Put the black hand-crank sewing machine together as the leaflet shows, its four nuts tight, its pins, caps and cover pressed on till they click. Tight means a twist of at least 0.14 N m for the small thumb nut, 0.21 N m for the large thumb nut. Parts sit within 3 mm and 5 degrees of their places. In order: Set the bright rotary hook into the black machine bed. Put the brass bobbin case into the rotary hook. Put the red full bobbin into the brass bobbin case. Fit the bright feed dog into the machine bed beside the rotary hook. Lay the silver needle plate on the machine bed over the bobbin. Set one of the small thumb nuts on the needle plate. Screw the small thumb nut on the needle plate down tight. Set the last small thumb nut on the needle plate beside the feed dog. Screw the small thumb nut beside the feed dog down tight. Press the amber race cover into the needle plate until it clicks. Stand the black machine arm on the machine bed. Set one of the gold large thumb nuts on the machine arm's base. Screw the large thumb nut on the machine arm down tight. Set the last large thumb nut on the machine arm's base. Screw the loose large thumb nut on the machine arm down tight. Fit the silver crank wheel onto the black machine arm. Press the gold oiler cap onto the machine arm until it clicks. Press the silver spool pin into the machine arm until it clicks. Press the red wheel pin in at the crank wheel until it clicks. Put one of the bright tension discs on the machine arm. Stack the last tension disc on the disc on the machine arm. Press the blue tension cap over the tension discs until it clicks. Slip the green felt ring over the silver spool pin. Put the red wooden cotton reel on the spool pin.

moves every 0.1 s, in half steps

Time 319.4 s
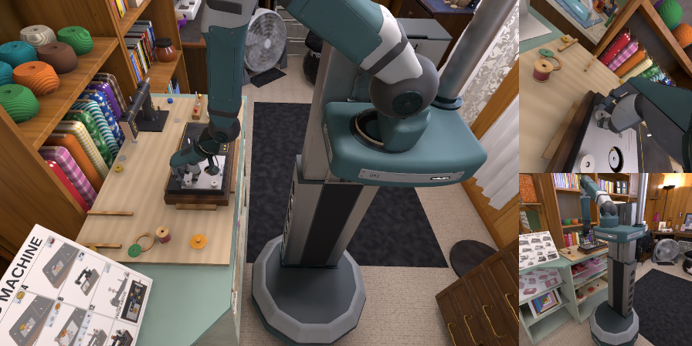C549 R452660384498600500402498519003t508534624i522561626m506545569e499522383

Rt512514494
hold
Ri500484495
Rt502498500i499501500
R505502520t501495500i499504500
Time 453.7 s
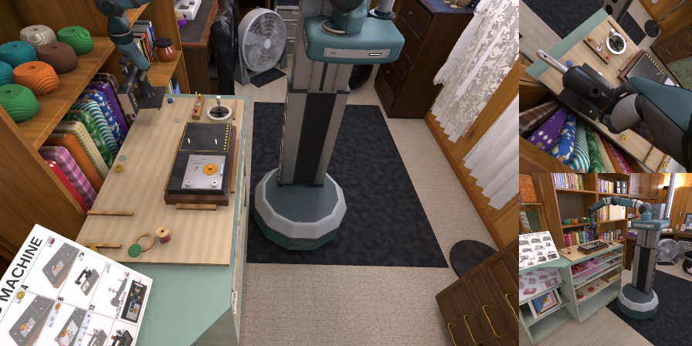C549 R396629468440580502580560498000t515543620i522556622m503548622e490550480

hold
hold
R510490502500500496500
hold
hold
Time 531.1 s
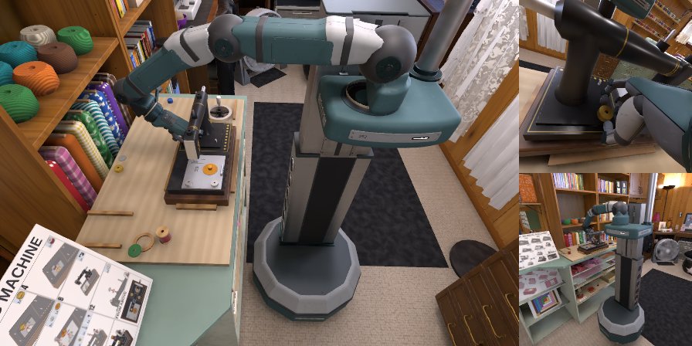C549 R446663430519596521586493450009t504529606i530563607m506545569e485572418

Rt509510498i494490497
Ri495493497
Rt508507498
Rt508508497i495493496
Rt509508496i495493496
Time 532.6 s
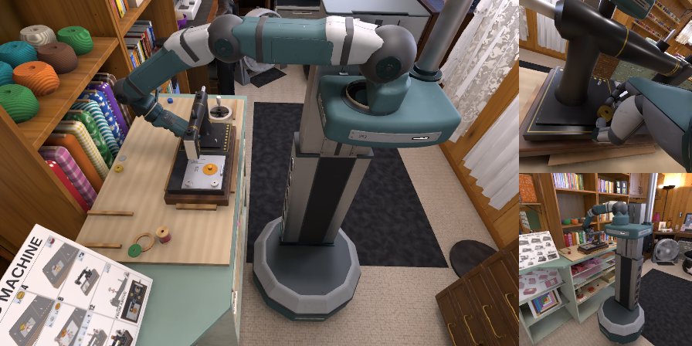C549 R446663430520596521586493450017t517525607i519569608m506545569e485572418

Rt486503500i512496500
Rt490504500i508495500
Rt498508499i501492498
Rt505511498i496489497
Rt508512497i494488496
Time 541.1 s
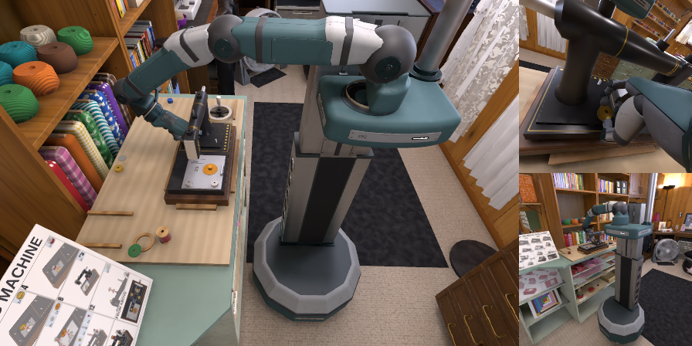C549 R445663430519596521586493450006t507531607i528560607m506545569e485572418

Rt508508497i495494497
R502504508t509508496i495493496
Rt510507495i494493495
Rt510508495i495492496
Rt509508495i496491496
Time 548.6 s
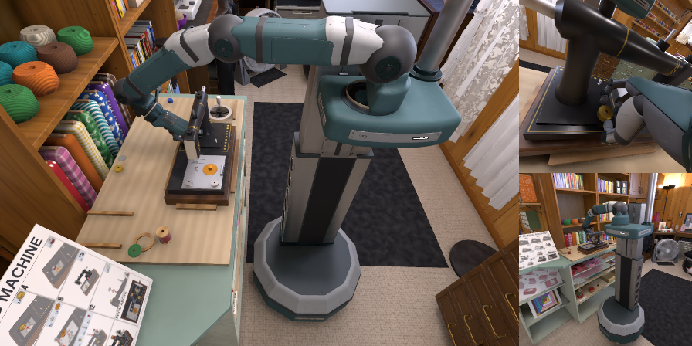C549 R446663430519596521586493450009t504530606i530563608m506545569e485572418

Rt508509498i495492497
Rt508507498
Rt509507497i495494496
Rt509507496i495494496
Rt509507496i494493496
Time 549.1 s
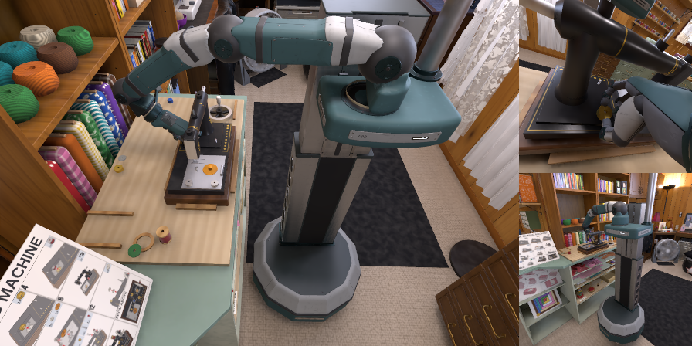C549 R445663430519596521586493450007t509531608i526562608m506545569e485572418

Rt509507495i494492496
Rt509508495
Rt509509494i497491496
hold
Rt503498498i498502501
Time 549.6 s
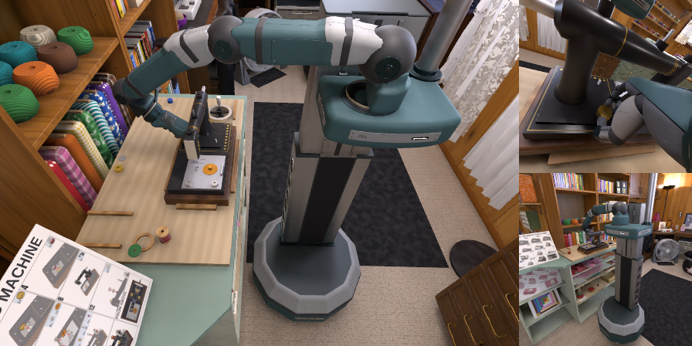C549 R445663430520596521587493450011t517528608i519564607m506545569e485573418

Rt501497498i498505501
Ri499506501
Rt497498499i502504500
Rt491500500i508501500
Rt487502500i512497500
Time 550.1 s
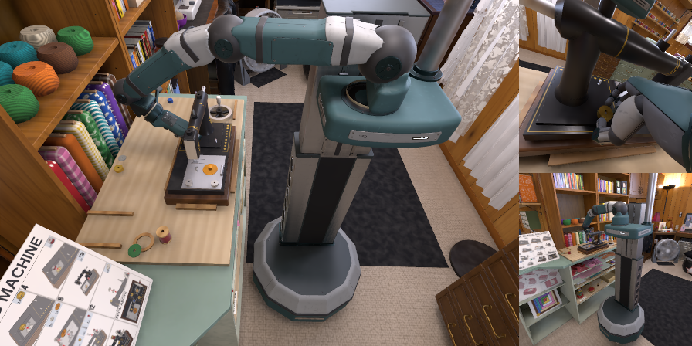C549 R446663430520596521586493450017t515525607i520569608m506545569e485572418

Rt487503500i512496500
Rt494505499i506494499
Rt501509499i498491498
Rt507512498i494488496
Rt509510498i494490496
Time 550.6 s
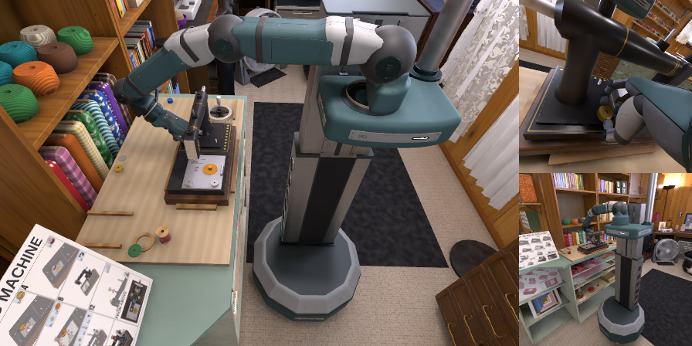C549 R446663430519596521586493450006t505531606i528560607m506545569e485572418

Rt508508498
R502504508t508507497
Rt509507496i495493496
Rt509507496i494494496
Rt510507496i494493496
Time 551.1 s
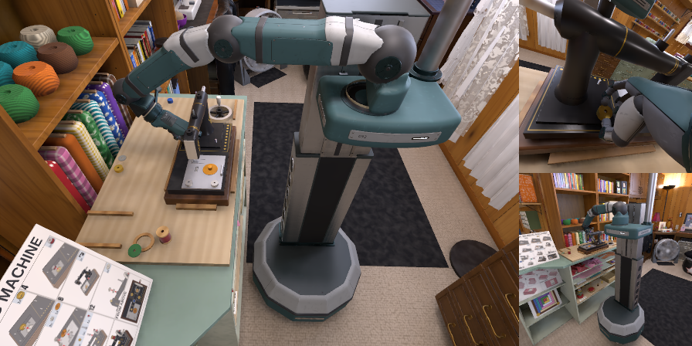C549 R445663430519596521587493450008t509531607i526563608m506545569e485572418

Rt509507495i494492496
Rt509508495
Ri497491496
Rt503498498i498501500
Rt502498498i498504501
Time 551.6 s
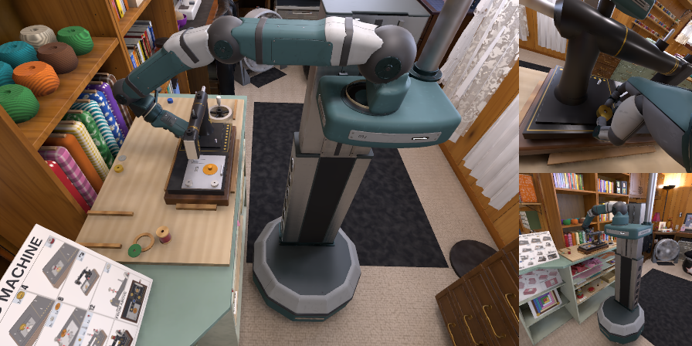C549 R445663430520596521586493450012t517528608i518564607m506545569e485573418

Rt502497498i499506501
Rt499498499i501505500
Rt494499500i506502500
Rt488501500i511498500
Rt486503500i512495500
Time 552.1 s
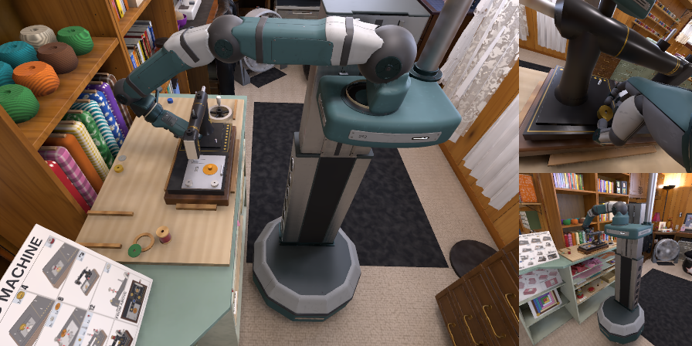C549 R446664430519596521586493450017t513525607i523569608m506545569e485572418

Rt490504500i508494500
Rt498507499i501492499
Rt505511498i496490497
Rt508514497i494489496
Rt508509498i495493497
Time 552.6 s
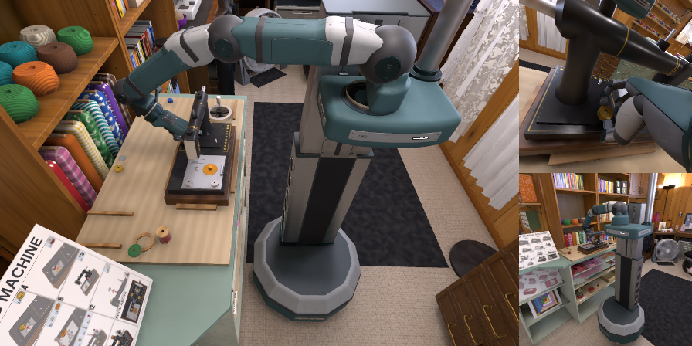C549 R446663431519596521586493450006t505531607i528560607m506545569e485572418

Rt508508498
Rt509507497i495493496
Rt509508496i495493496
Rt509507495i494493495
Rt509508495
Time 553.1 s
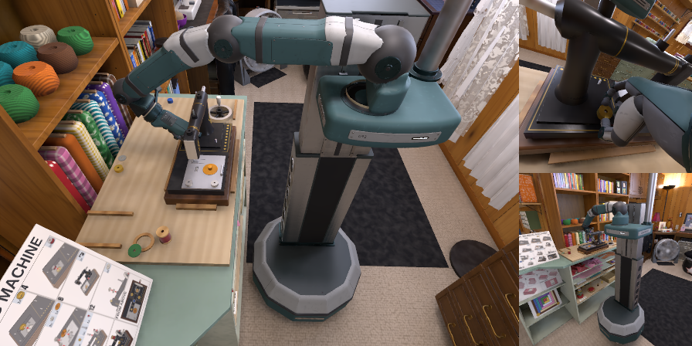C549 R445663430519596521586493450009t511531608i524563609m506545569e485572418

Rt509508495i496491496
Ri497491496
Rt506509494
Rt502498498i498502500
Rt501497498i499506501
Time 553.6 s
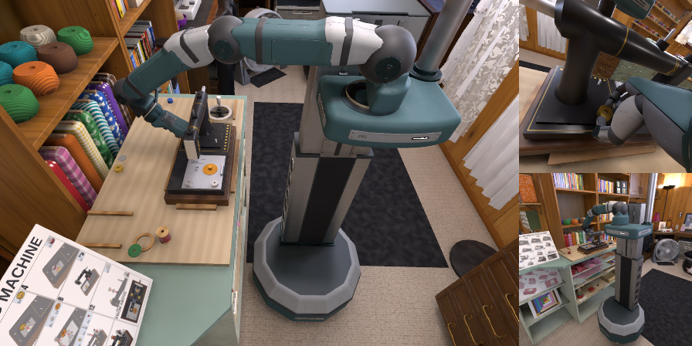C549 R446664430520596521586493450012t518528608i518564607m506545569e485573418

Rt500497499
Rt496498499i504504500
Rt490500500i509500500
Rt486502500i513496500
Rt488504500i510495500
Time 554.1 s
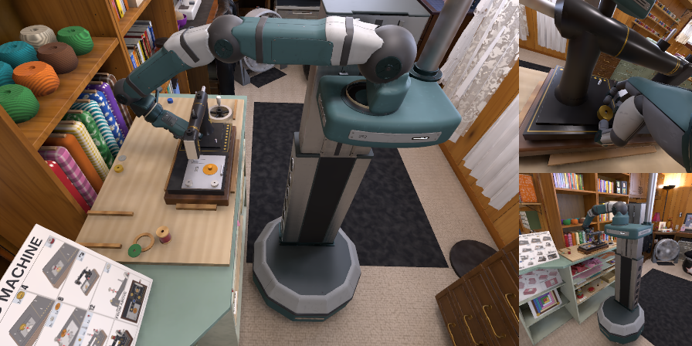C549 R446664430519596521586493450017t509525607i525568608m506545569e485572418

Rt495506499i504493499
Rt503510498i498491497
Rt507513497i494488496
Rt509509498
Ri495493497
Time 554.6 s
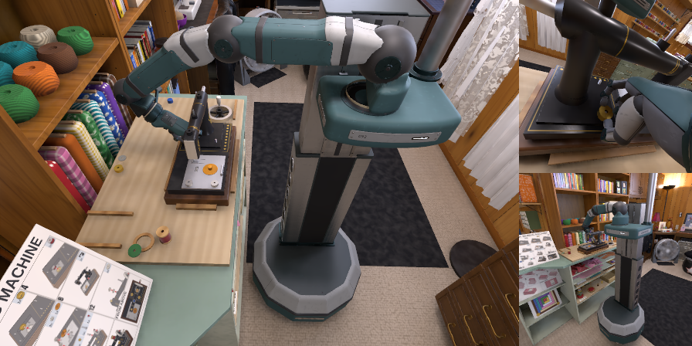C549 R445663430519596521586493450005t506532606i528560607m506545569e485572418

Rt508507498i495494497
Rt508508497i494494497
Rt509507496
Rt510508495i495493496
Rt509508495i495492496
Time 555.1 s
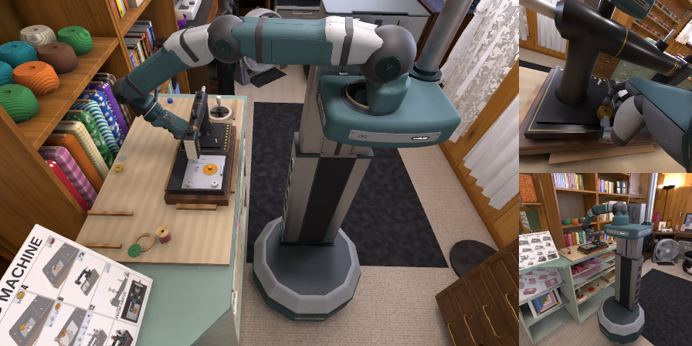C549 R445663430519596521586493450009t511530608i523564608m506545569e485572418

Rt509508495
Rt507509494
Rt503498498i498501500
Rt502497498i499505501
Rt501497498i499506501
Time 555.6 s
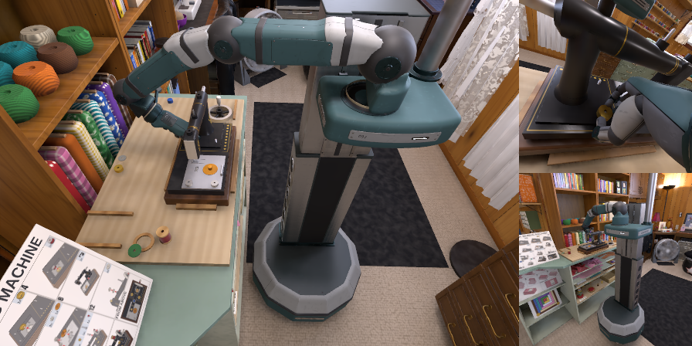C549 R446664430520596521586493450014t518526608i518565608m506545569e485573418

Rt498498499i502505500
Rt492500500i507501500
Rt487502500i511498500
Rt487503500i512495500
Rt492505500i507494500
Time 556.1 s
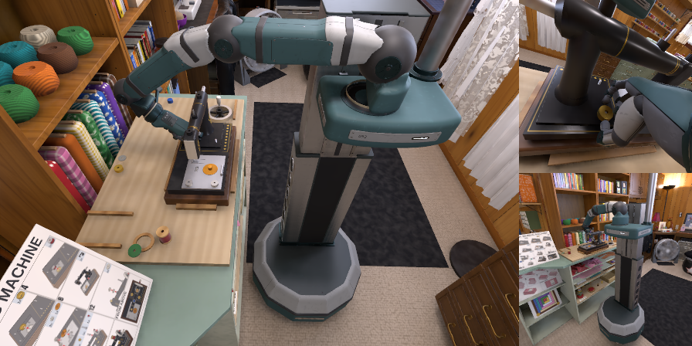C549 R446664430519596521586493450015t507526607i528567608m506545569e485572418

Rt500508499i500491498
Rt506512498i495489497
Rt507514497i493489496
Rt508508498i495493497
hold
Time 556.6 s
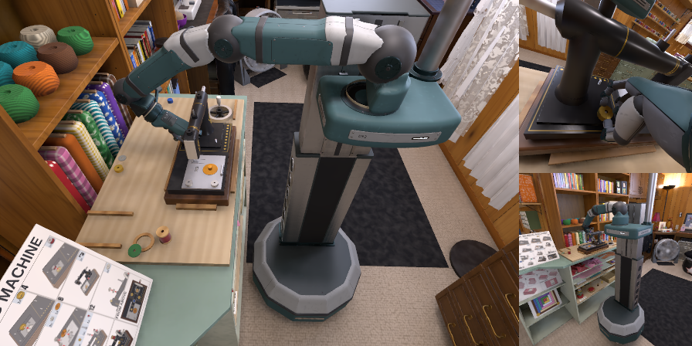C549 R445663431519596521586493450006t506532607i528560608m506545569e485572418

Rt509507497i495494496
Rt509508496i495494496
Rt509508495i494493495
Rt509508495i495492496
Rt509508495i496491496
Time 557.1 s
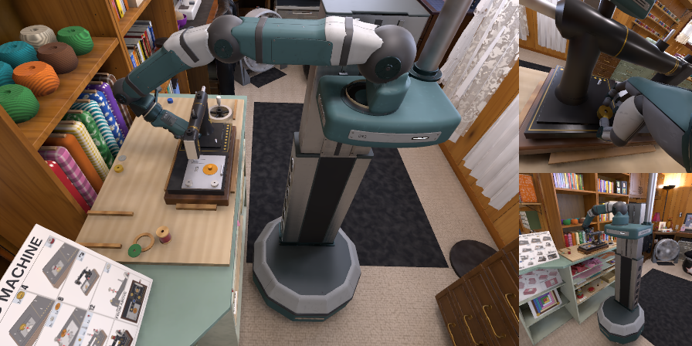C549 R445663431519596521586493450010t513530608i522564608m506545569e485573418

Rt508509494
Ri499491497
Rt502498498i498503501
Rt501497498i498506501
Rt499497499i499506501
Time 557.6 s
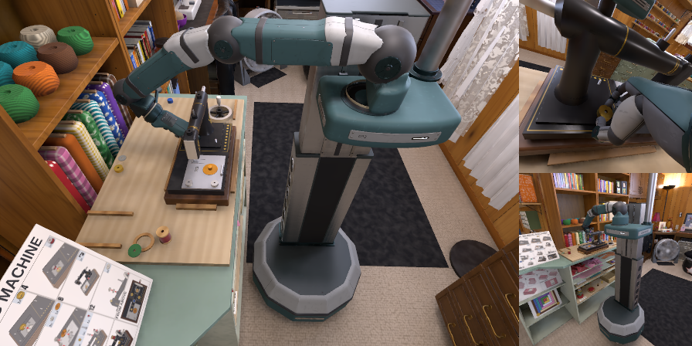C549 R446664430520596521586493450014t518526607i517566608m506545569e485573418

Rt494499499i504504500
Rt489501500i510499500
Rt486502500i513496500
Rt490504500i510495500
Rt497507499i503493499
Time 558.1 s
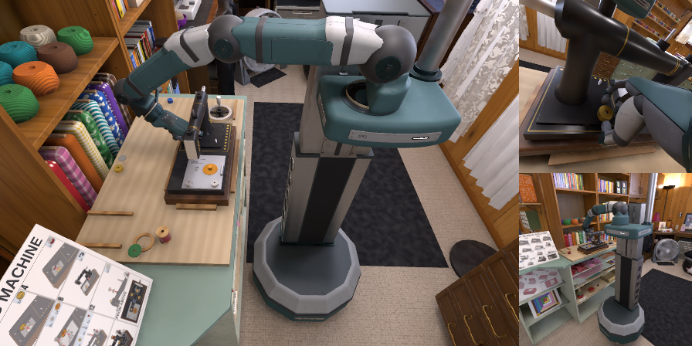C549 R446663430519596521586493450014t505526607i530566608m506545569e485572418

Rt504511498i497490497
Rt507513497i494488496
Rt508509498
Ri495493497
Rt508507497
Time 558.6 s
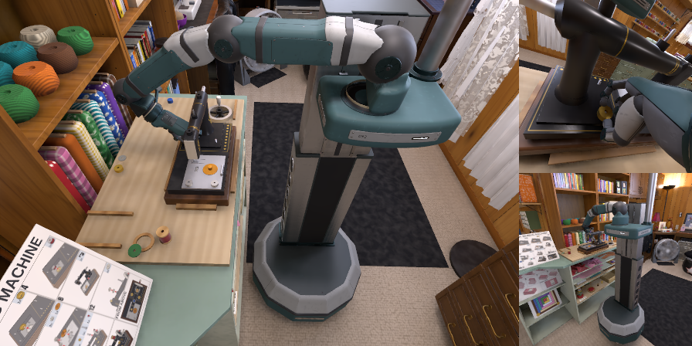C549 R445663430519596521586493450006t506531607i528560608m506545569e485572418

Rt509507497i494494496
Rt510507496i494494496
Rt510507495i494493495
Rt509508495i495492495
Rt508508494
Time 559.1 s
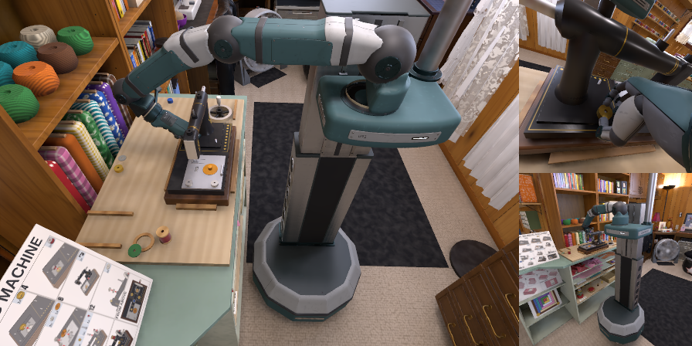C549 R445663430519596521586493450010t513530608i522564608m506545569e485573418

Ri498491496
Rt503508495i500492498
Rt501503497i499499500
Rt501497498i499505501
Ri499506501
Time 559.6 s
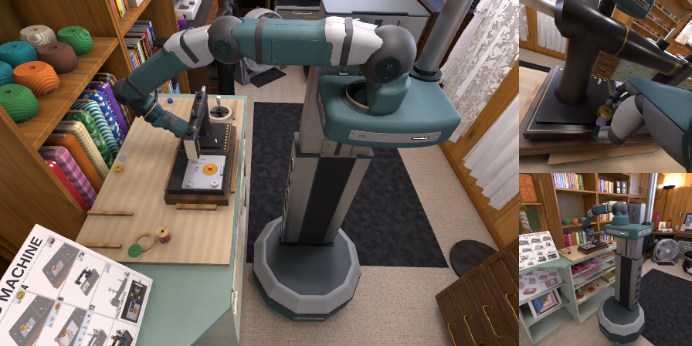C549 R445664430520596521586493450012t518528608i518564607m506545569e485573418

Rt500497499
hold
Rt498499500i501501500
Rt500499500i500501500
Rm500500501
Rt499499500m500499505
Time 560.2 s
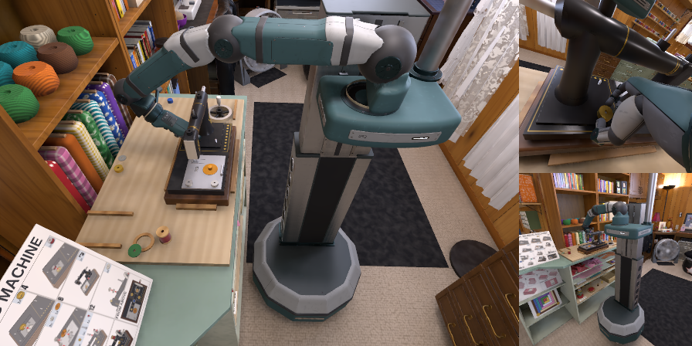C549 R446664430519596521586493450019t518524607i517570608m506545569e485572418

Rt499499500
Rm500499504
R500504508
R498504508500500502500
hold
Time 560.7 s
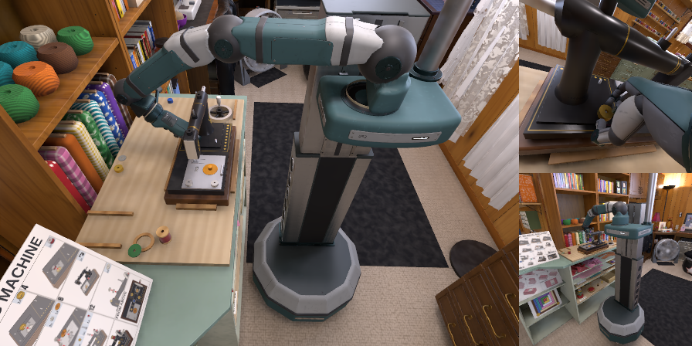C549 R445664431519596521586494450019t517523607i517570608m506543574e485572418

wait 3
Rt501505500i501495500
hold
Ri500495500
Rt500503500i500495500
Rt500498499i500499499
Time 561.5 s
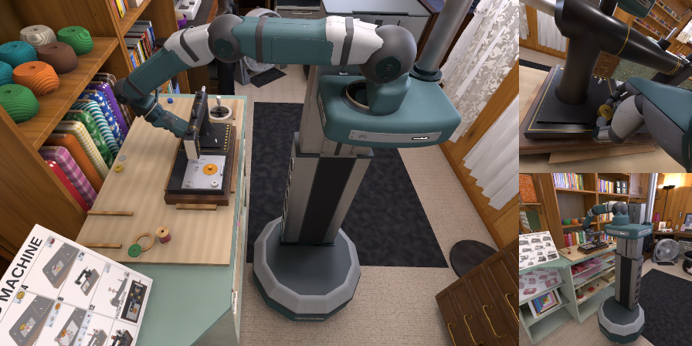C549 R445664431519596521587494450012t517527607i517565609m506543574e485572418

Rt500501499i501496498m500500499
Rt500504497i501494496m500500497
Rt500507497i501492496
Rt500506498m500500497
Rt500507498i501490497m500500497
Rm500500497
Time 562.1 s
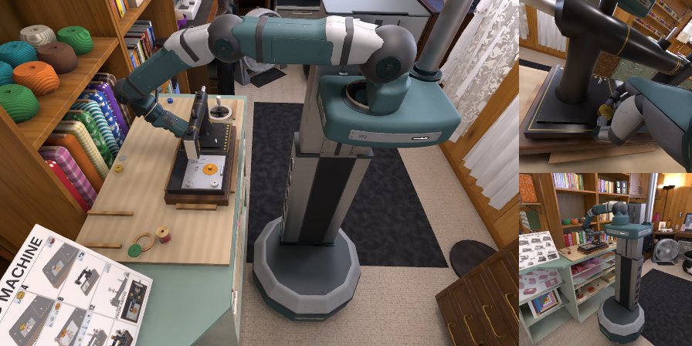C549 R445664431518596521587494450011t518528606i518564608m506543570e485572418

Ri502490496m500500497
Rm500500497
hold
Rt500508496m500500497
hold
hold
Rm500501498
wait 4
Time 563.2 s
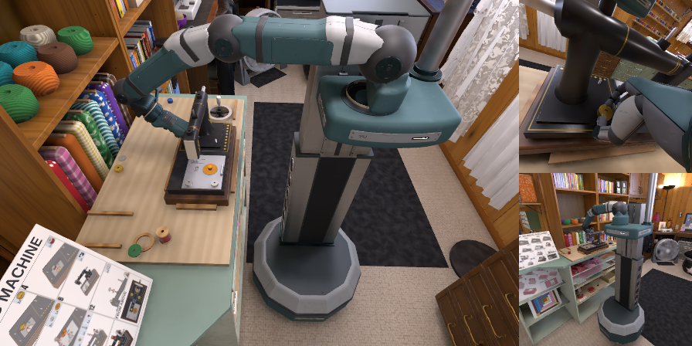C549 R445664430519596521586494450011t518528607i518564608m506544563e485572418

hold
Rt501508497i501492497m500500501
Rt500500499i500502499m500500502
Rt500497500i500505500m500500503
Rt497497500i504504500
Rt491499500i509501500m500500502
Rt487502500i512497500m500500502
R500502506t487504500i510496500
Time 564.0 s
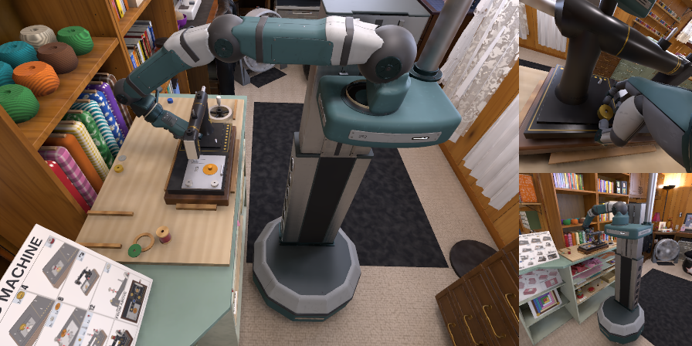C549 R445664431519596521586494450015t510526607i526567608m506544567e485572418

Rt494505500i504494500m500500502
Rt502509499i498491498
Rt507512498i494488496
Rt509511498m500500501
Rt508508498i495492496
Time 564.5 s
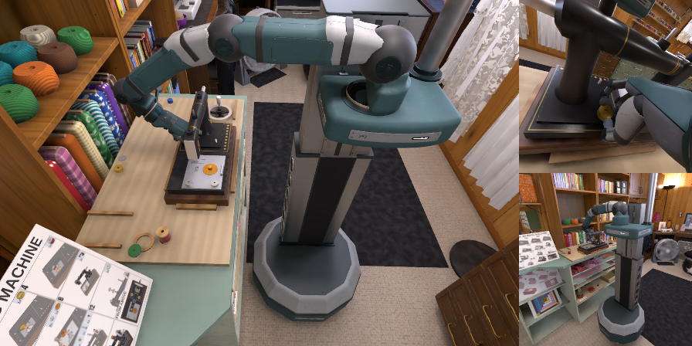C549 R445664430518596521587494450005t506532606i529560608m506544568e485572418

Rt508507498i494492496
Rt509507497i494493495
Rt510507496i494493495m500500501
Rt510507496i494492495
Rt510507495i494491495
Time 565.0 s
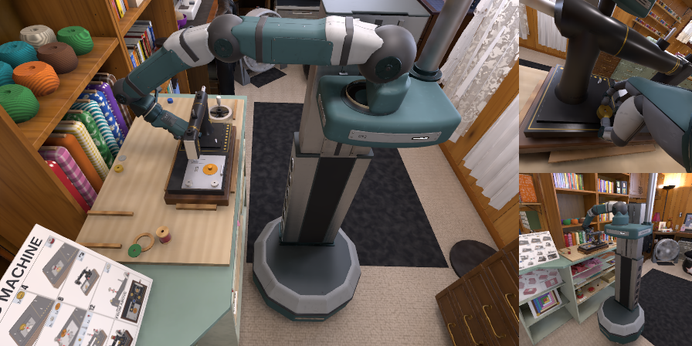C549 R445664430518596521587494450007t510531608i526563609m506544569e485572418

Rt509508495i495490495
Rt508509494
Rt503499498i497500500
Rt502498498i498503500
Rt501497499i498505501
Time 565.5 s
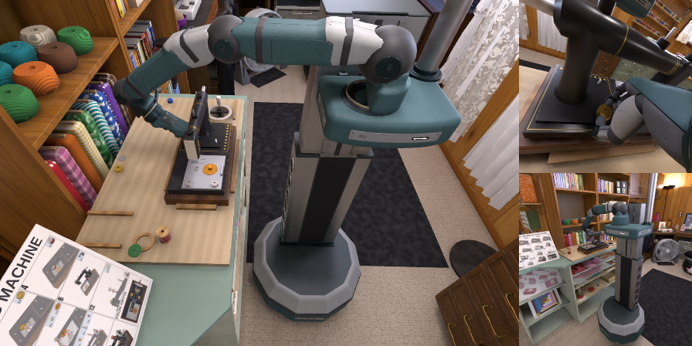C549 R445664430519596521587494450012t519527608i518565608m506544570e485572418

Rt499498499i501504500
Rt493499499i506502500
Rt487501500i512498500
Rt485503500i513495500
Rt490505500i508494500
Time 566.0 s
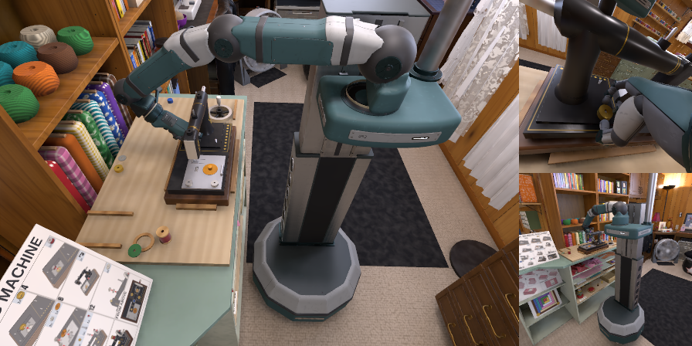C549 R445664430519596521587494450014t508526607i528567608m506544570e485572418

Rt498508499i501492499
Rt505511498i495489497
Rt508513497i494489496
Rt508509498
Rt508507498i494493496
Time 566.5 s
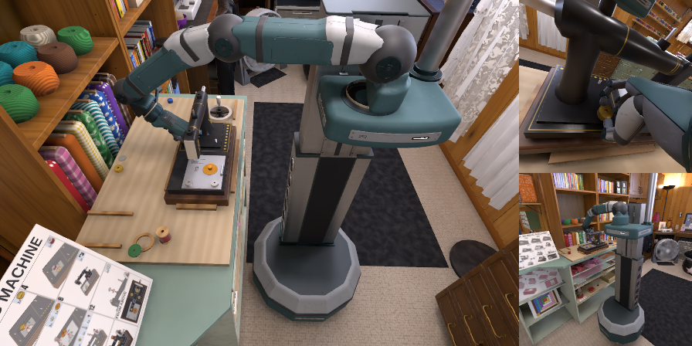C549 R445664430518596521587494450004t506533607i529560608m506544570e485572418

Rt509507497
Rt509507497i493493495
Rt510507496i494492495
Rt510507495i494491495
Rt510508495i495490495
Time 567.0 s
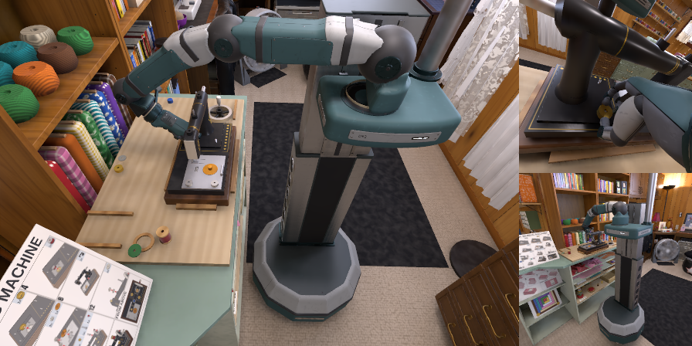C549 R445663430519596521587494450009t513531608i523564609m506544570e485572418

Ri496490495
Rt507510494
Rt503498498i498501500
Rt502497498i499505500
hold
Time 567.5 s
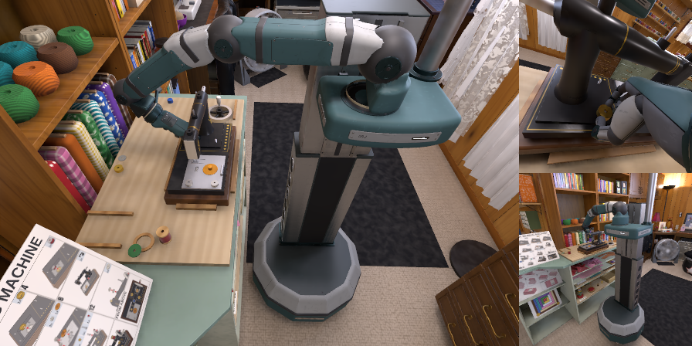C549 R445664430519596521587494450012t519527608i518564608m506544570e485572418

Rt496499499i504503500
Rt489500500i509499500
Rt485502500i513496500
Rt487504500i510495500
Rt495506500i504494500
